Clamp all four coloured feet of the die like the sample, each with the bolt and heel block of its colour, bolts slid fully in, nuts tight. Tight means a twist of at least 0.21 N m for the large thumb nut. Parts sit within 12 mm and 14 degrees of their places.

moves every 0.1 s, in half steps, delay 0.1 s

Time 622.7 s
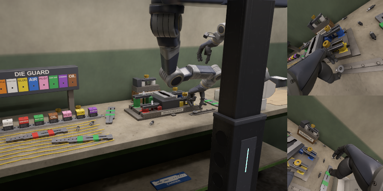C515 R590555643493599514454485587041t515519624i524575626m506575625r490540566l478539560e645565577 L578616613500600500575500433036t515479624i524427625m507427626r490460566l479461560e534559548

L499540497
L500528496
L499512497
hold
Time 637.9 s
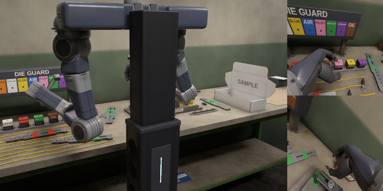C515 R481583624492599513433485573041t515519624i524575626m506575625r490540566l478539560e554585565 L399603562550572548563509423040t515481624i524426625m506425625r490459566l479461560e451595475

R396536499504470500500e474486540 L454514554510490478500
R398536500504470500500e468484542 L459514550511490481500
R398536500504470500500e463482543 L463514548514490485500
R397536502504470500500e459478543 L465516547514490488500
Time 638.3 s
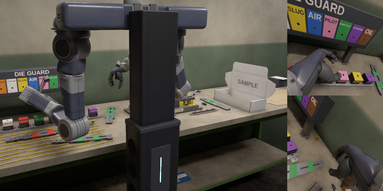C515 R458591625490599514419484556041t515519624i524575626m506575625r490540566l478539560e548582574 L389606575557560557569503428041t515481624i524425625m506425625r490460566l479461560e437596479

R397538502504470500500e452476542 L469522545515490490500
R400540504506472501500e449474540 L471524541513492494500
R407544508506478501500 L473528538
R416548513506482501500 L475528539499498502500
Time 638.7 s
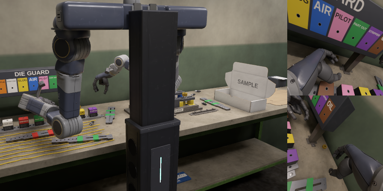C515 R436600626488598515408483537041t515519624i524575626m506575625r490540566l478539560e538577584 L382611585557550565573505432041t515481624i524425625m506425625r490460566l479461560e431596482

R426548515505486503500 L473524542496500507500
R435544515505488503500 L472520544496504511500
R444538513503490502500 L474518545497506517500
R451532513503490502500 L476516544499506518500
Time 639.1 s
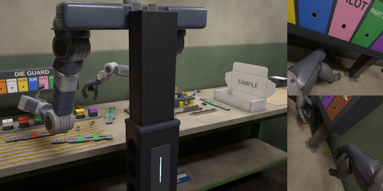C515 R419610629486598516405482526041t515519624i524575626m506575625r490540566l478539560e526573588 L375616595555555563571508430041t515481624i524425625m506425625r490460566l479461560e421593488

R459528511503492502500 L476518541501506519500
R465522507503494502500 L477518540501504519500
R480512502 L480516537501504519500
R496502500 L483512532500504516500
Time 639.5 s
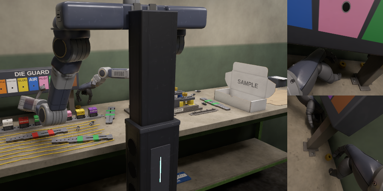C515 R410616631485597517404481520041t515519624i524575626m506575625r490540566l478539560e517569589 L370621604550562560567517427041t515481624i524425625m506425625r490460566l479461560e413589495

L490506517
hold
hold
hold
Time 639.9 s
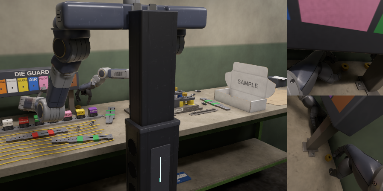C515 R410617631484597518404481520041t515519624i524575626m506575625r490540566l478539560e516569589 L367622608547565559564521426041t515481624i524425625m506425625r490460566l479461560e410587499

hold
L503500499
R497504498 L507502504
R485510498 L514502515
R476516497 L520504521
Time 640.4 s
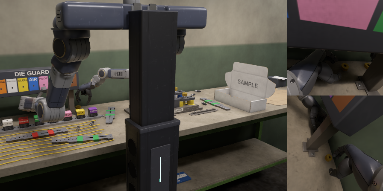C515 R410617631484597518404481521041t515519624i524575626m506575625r490540566l478539560e515569589 L368623608547565559565520426041t515481624i524425625m506425625r490460566l479461560e410587499

R473518498 L520504521
R478518498 L519504518
R485516498 L520502514
R490516497 L518502508
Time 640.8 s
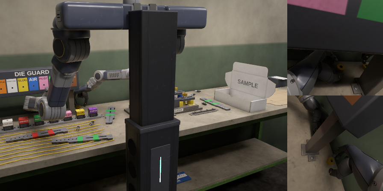C515 R404621631484597517404481520041t515519624i524575626m506575625r490540566l478539560e509568588 L372624613547565559565520426041t515481624i524425625m506425625r490460566l479461560e411586502

R493516496 L519502507
R497512498 L516500505
R499506497
hold
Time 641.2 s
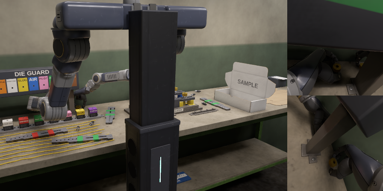C515 R402624631484597518404481520042t515518624i524575626m506575625r490540566l478539560e506567587 L375625615547565560565520426040t515481624i524425625m506425625r490460566l479461560e412587502

L502500501
hold
Rt501505500i500493499m500495500 Lt500495500i500505500m500504500
R503506499500498500500
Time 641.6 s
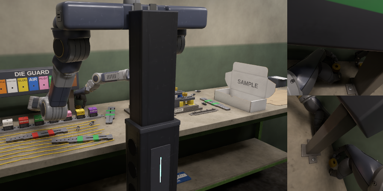C515 R402624631484597518404481520042t514518624i524575626m506575625r490540566l478539560e505567587 L375625615547565559565520426041t516481624i524425625m506425625r490460566l479461560e412587502

Ri500494500m500495500 L500500500i500505500m500505500
R504506498500502500500t501504500i500496500m501495500 Lt499496500i500505500m500504500
Rt500504500i500495500m501495500 Li500505500m500504500
Rt501504500i500501500m500495500 Lt499497500i500505500m500504500
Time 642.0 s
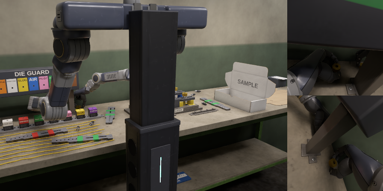C515 R402624631485597518404481520032t514521624i524568626m506569625r490540566l478539560e505567587 L375625615547565559565520426029t516476624i524432625m506431625r490460566l479461560e412586503

R504506498500498500500t501505500m500495500 Lt500496500i500506500m500500501
Rt501501500i500499500m500499500 Lt500496499i499502499m500501499
Rt501508498i499494499m500496498r500500499l501500499 Lt501488497i499504498m500505498r500500498l500500498
Rt502516496i499490498m499492496r500500497l501500497 Lt502481494i498506497m499510496r500500497l500500497
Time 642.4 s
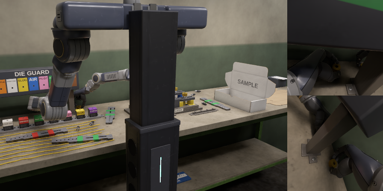C515 R402625631485597518404481520029t514523624i524568625m507565626r490540566l478539560e505567587 L375625615547565560565520426025t515474625i524437626m506432626r490460566l479461560e412586503

R501502498t503522494i498490497m499490495 L501498498t501481494i499507498m499511496r500500497
R502496497r500500497l501500497 L502492497t501485496i499505499r500500497l500500497
R504494498i499490497m500490496r500500497l501500497 Lt500489497i500504499m500510496r500500497
Rt501514497i499493498m500493498 L504492498m500510497r500500497l501499498
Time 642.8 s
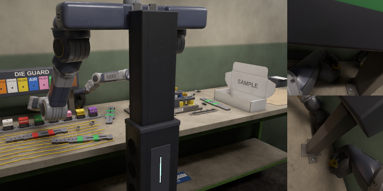C515 R402625631485597517404482520024t515525624i523564625m506564625r490540563l479539557e505567587 L375625615547565559565520426020t516470623i523438624m506432625r490460563l479461557e412587502

R504494498r500500497l500500498 L504494498i500503499r500500497l501499498
Rr500501497l500500498 Ll500499498
Rl500501498 Lr500499497l500500498
hold
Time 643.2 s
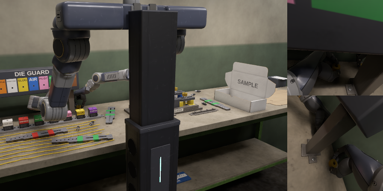C515 R402624631485597517404481520024t515525624i524564625m506564625r490540559l479539554e506567587 L375624615547565559565520426020t516471624i524439624m506432625r490460559l479460554e412587502

Rt500515497r500501498l500501499 Lt499489497m500510496l500499498
R502496497 L503496499
L504496500r499499499
Rt500515496i499494498r499502499l500501499
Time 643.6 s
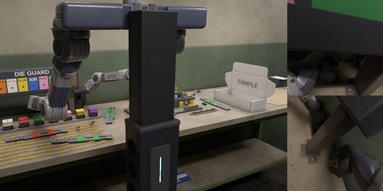C515 R402624631485597517404481520024t515525624i523564625m506564625r490541557l479541552e506567587 L375624615547565559565520426020t515471624i524439624m506432625r490459557l479459551e412587502

hold
hold
R514484499 L508488482499496495500
R526468499 L518480466496492486500
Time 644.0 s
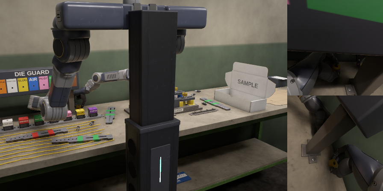C515 R402624631485597517404482520024t514525624i524564625m506564625r490543556l478542551e506567587 L376624615547565559565520427020t515471624i524439624m506432625r490458556l478459551e412587502

R540462498e543504514 L522476459497490482500
R549462496499502502500t500516496 L524476459499490481500t500486496m500511495r500499499
R557460494497506501500t500518495i499492498m500492497 L524476456499488481500t500484495i499504499m500512495
R564456489498508499500t500520494i499491497m500491496 L525476454501488479500t501482495i499505499m500513495
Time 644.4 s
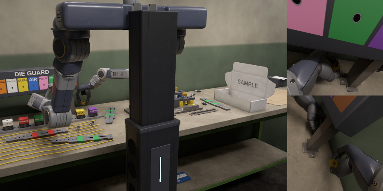C515 R411616631484597517404481521024t514525624i524564625m506564625r490543556l478542551e515569589 L380619606551559562572510432020t515471624i524439624m506432625r490458556l478459551e418591494

R569454485497510498500m500490496 L526476452505488480500
R570452483496512500500t502520494 L526474452510488483500i499505499m499514495
R571450482496514500500 L525472454514492488500t501482494
R568452482496512500500 L525470457516496493500
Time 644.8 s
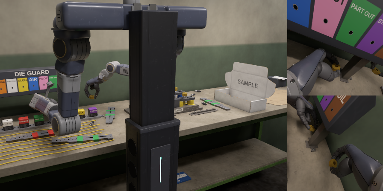C515 R425606628486598516406481530024t513525624i524563625m506564625r490543556l478542551e528574587 L385613597552549570579503439020t515470624i523439625m506432625r490457556l478459551e428595486

R556462487496510500500e537506492 L525470457513500498500
R543472490496508500500 L524468456508504502500
R523484493 L524470456502506508500
L527472453495510513500
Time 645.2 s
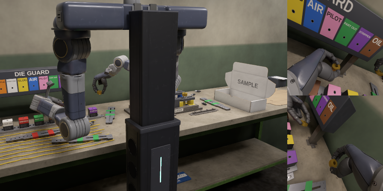C515 R437599625487598515409482537024t513525624i524563625m506564625r490543556l478542551e537576584 L391606587552544573579507439019t515470624i523439625m505432625r490457556l478459551e438596480

L529476447488512516500
L531478439484514519500
R501498498 L541482431481518521500
L545486424479518525500
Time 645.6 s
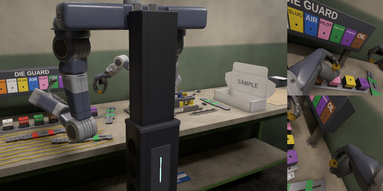C515 R437599625487598514409482537024t513525624i524563625m506564625r490543556l478542551e537576584 L397602575552557564572511431019t515470624i523439625m505432625r490457556l478459551e446596476

L549492417480516526500
L550494416482516527500
L543496428487514522500t500483495m500515494e557484485
L532498445491510516500
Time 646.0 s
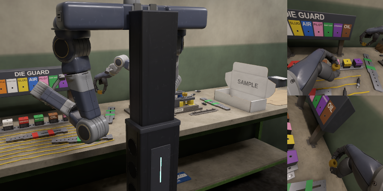C515 R437599625487598514409482537024t513525624i524563625m506564625r490543556l478542551e537576584 L406601559547573550563513423019t515470624i523439625m505432625r490457556l478459551e457594471

L517500471
L506500490499502502500
hold
hold
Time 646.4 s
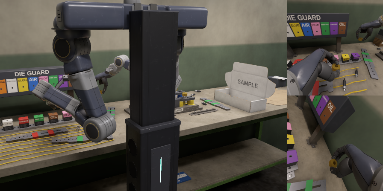C515 R437599625487598514409482537024t513525624i524563625m506564625r490543556l478542551e537576584 L410601552543578545559514420020t515471624i523439625m505432625r490457556l478459551e464592469

Rt503521494i498491498
L501498498
R501494498 L501494498
R501482498e499482502 L501482498e496486502
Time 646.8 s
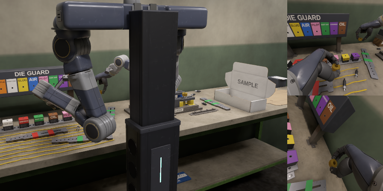C515 R437599625487598514409482537024t514525624i524564625m506564625r490543556l478542551e537576584 L410601552543578545559514420020t515471624i523439625m505432625r490457556l478459551e464592469

R501464498e499466502 L501466498e497468501
R501452498e498456503 L499452497e495460501
R502448497e497454505 L499448497e494462503
R502450497e498456503 L499452497e495462501
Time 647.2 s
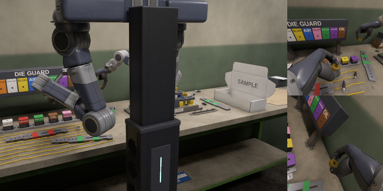C515 R437591626487598514409482537024t514525624i524564625m506564625r490543556l478542551e537570585 L410593552543578545558514420020t515471624i523439625m505432625r490457556l478459551e464586470

R501458498e497458501 L501458498t499482494e497460501
R501460498e497458501 L501460498e497460501
R501462498e497460501 L501462498e500460500
R501470498e499462497 L501472498e503458499
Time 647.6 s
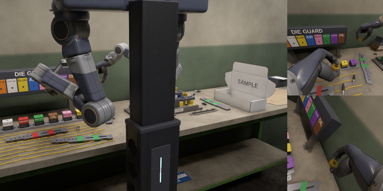C515 R437581625487598514409483537024t514525624i524564625m506564625r490543556l478542551e537561585 L410584552543578545559514420020t514471624i523440625m505432625r490457556l478459551e463578470

Le503474499
hold
hold
L501496498
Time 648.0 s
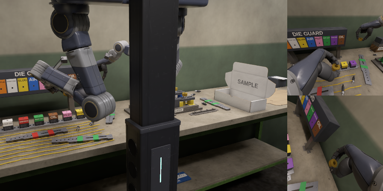C515 R437579625487598514409483537024t514525624i524564625m506564625r490543556l478542551e537556584 L410582552543578545559514420019t514471624i523440625m505432625r490457556l478459551e464572470

hold
hold
B499495500
B497486499
B494476498
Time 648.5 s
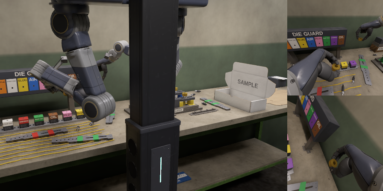C515 R437579626487598514409483537024t514525624i524564625m506564625r490543556l478542551e538556585 L410581552543578545559514420019t514471624i523440625m505432625r490457556l478459551e465572470

B492467497
B490459497
B488452497
B486447496
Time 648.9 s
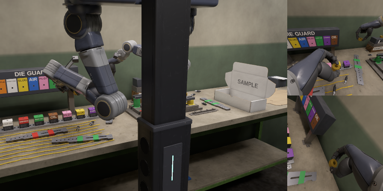C515 R451579630487598515409483537024t514525624i524564625m506564625r490543556l478542551e552556588 L424581557544578545558514420019t514471624i523440625m505432625r490457556l478459551e478572474

B485442496
B485439496
Lt501482494m500515493 B485436496
B484436495
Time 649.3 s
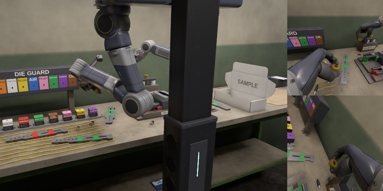C515 R477579638487598515409483538024t514525624i524564625m506564625r490543556l478542551e578556595 L449581565544578544557514419019t514471624i523440625m505432625r490457556l478459551e502572482

B484436495
B484438495
B485441496
B486446496
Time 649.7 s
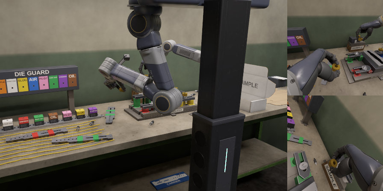C515 R508579647487598515410482540024t514525624i524564625m506564625r490543556l478542551e607556602 L479581574545578544556514418020t514471624i523440625m505432625r490457556l478459551e529572490

B488452497
R496498495 B490459497
R496498495501500498500 B492466498
B494475498
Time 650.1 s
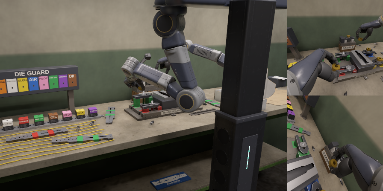C515 R531579653487598515410482541024t514525624i524564625m506564625r490543556l478542551e629556607 L501581581545578543555514418020t514471624i523440625m505433625r490457556l478459551e550572496

R496498495 B496484499
hold
hold
hold
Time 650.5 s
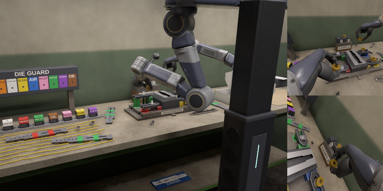C515 R539579655488598515410483541024t514525624i524564625m506564625r490543556l478542551e637556609 L509581583545578543555514417020t514471624i523440625m505433625r490457556l478459551e558572498

Ri498490497m500491497
Lt502482494m500515493
hold
hold
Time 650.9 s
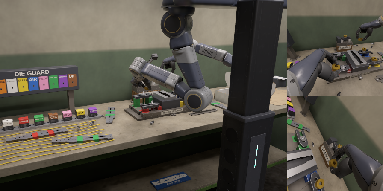C515 R538579655488598515410483541024t514525624i523564625m506565625r490543556l478542551e637556609 L507581583546578543555514417020t514471624i523440625m505433625r490457556l478459551e558572498

hold
hold
L503512515507498495500
L512526538514498491500
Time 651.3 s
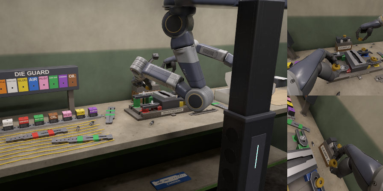C515 R538579655488598515410483541024t514525624i523564625m506565625r490543556l478542551e637556609 L508581583545578543555514417020t515471624i523440625m506433625r490457556l478459551e558572498

L518538557522498489500
L519546567525496486500
L520554565525496486500
L517558554522498489500
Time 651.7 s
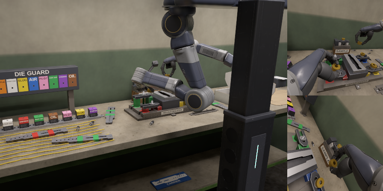C515 R538579655488598515410483541024t514525624i523564625m506565625r490543556l478542551e637556609 L511587593550569553557520420020t515471624i523440625m506433625r490457556l478459551e558572497

L507554529513498493500
L501542507
L501524498
hold
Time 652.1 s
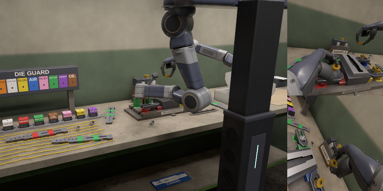C515 R538579655488598515410483541024t514525624i523564625m506565625r490543556l478542551e637556609 L513599603554558561560525424020t515471624i523440625m506433625r490457556l478459551e555573497

hold
hold
L502500496
L502502496
L502502496
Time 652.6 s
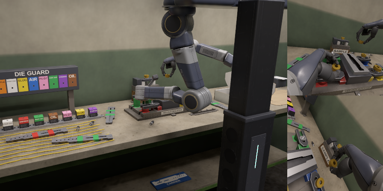C515 R538579655488598515410483541024t514525624i523564625m506565625r490543556l478542551e637556609 L514601603554558561560525424020t515471624i523440625m506433625r490457556l478459551e556573497

L501502498
L501504498
L501504498
L499506497
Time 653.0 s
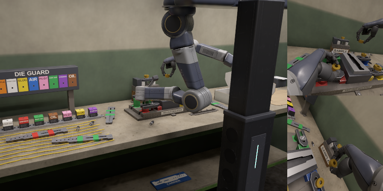C515 R538579655488598515410483541024t514525624i523564625m506565625r490543556l478542551e637556609 L514602603554558561560525424020t515471624i523440625m506433625r490457556l478459551e556573497

L499506497
Lt500482495i500503499
hold
hold
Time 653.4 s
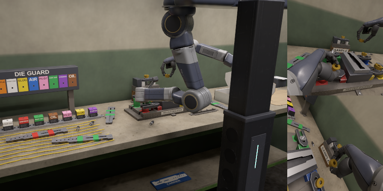C515 R538579655488598515410483541024t514525624i523564625m506565625r490543556l478542551e637556609 L514603603554558561560525424020t515471624i523440625m506433625r490457556l478459551e555573497

L501506498
L501512498500502500500
L500510500500514500500
L497502501500528500500
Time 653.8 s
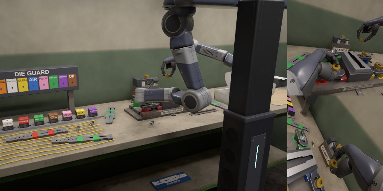C515 R538579655488598515410483541024t514525624i523564625m506565625r490543556l478542551e637556609 L514605603554558561559525423020t515471624i524440625m506433625r490457556l478459551e555573498

L496500500500534500500
L497500501500536500500
L499500502500536500500
L499500502500534500500
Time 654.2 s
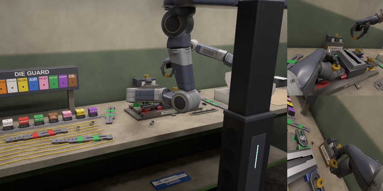C515 R538579655488598515410483541024t514525624i523564625m506565625r490543556l478542551e637556609 L513605603566558547540525412020t515471624i524440625m506433624r490457556l478459551e544576503

L499500502500534500500
Rt501520494 L499500502500536500500t498481494
L499500502500536500500
L498500504500534500500
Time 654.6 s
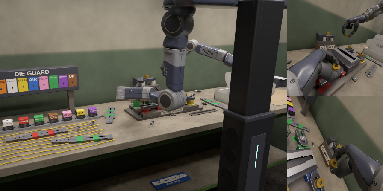C515 R538579655488598515410483541024t514525624i523564625m506565625r490543556l478542551e637556609 L513605603576558528516525405020t515471624i524440625m506433624r490457556l478459551e531576510

L498500504500534500500
L501500503500532500500
L502500501500520500500
hold
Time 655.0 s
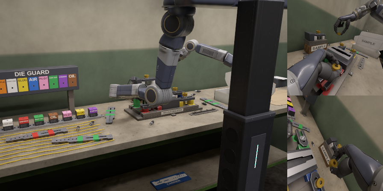C515 R538579655488598515410483541024t513525624i523564625m506565625r490543556l478542551e637556609 L513605603581558508491525404020t515471624i524440625m506433624r490457556l478459551e517574518

hold
R482502482500498500500 Lt499486496m500511496
R461506466501496498500 Lt500495499i500501500m500504499
R442510451499494497500 Lt500501500i500499500m500499500
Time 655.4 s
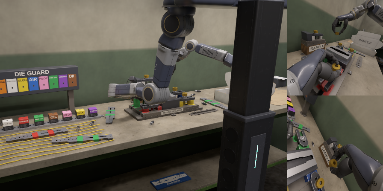C515 R537579654488598515410483540024t513525624i523564625m506565625r490543556l478542551e636556609 L513605603581558505488525404020t515471624i524440625m506433624r490457556l478459551e516573519

R430512445499492497500 Lt500502500i500498500m500498500
R425512440502492496500 Lt500503500i500496500m500497500
R423512439502492496500e443488510 L501494498t500504500i500495500m500497500
R425512440501492498500e441484510 L501470498t500507500i500487500m500492500r500500503l500500503
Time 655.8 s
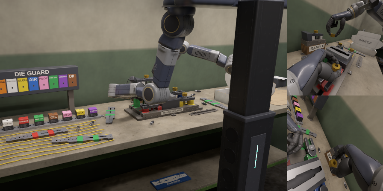C515 R522582642490598515408485535024t513525624i523564625m506565625r490543556l478542551e626556610 L513605603581558505488525404025t516473624i524438625m506429625r490457556l478459551e516573519

R427514441501494498500e439484504 L499444497501498503500m500494500r500501504l500501503
R434522445501494498500 L491436486501486516500i500493500m501498500r500502507l501502506
R444530452501494498500 L480438474499472531500i500499500m501503500r500501504l500502504
R468536470500496500500 L474446468497464539500r500499503l500500503
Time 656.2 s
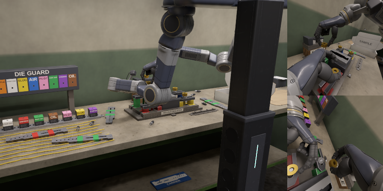C515 R508585631491599514406487531024t513525624i523564625m506565625r490543556l478542551e613553611 L512598603580560507490525404040t515479624i524426625m506423625r490458559l478459554e519574516

R493536487t503520494 L472456467494460542500r500500502l500500502
R504524500 L472462467490460545500r500500502
L473462470490462545500
L473462470488462544500r500501501l501500501
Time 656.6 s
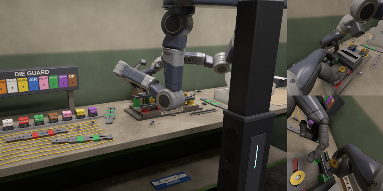C515 R502593626492599514405488529024t513526624i523564625m506565625r490543556l478542551e609554609 L504587596550583524513520403039t515480624i524426625m507426625r490459564l478461558e533576509

L471464469484462544500r500501501
R502498496 L470464471480462542500r500501501
L473466474480464539500
L477472479483470532500
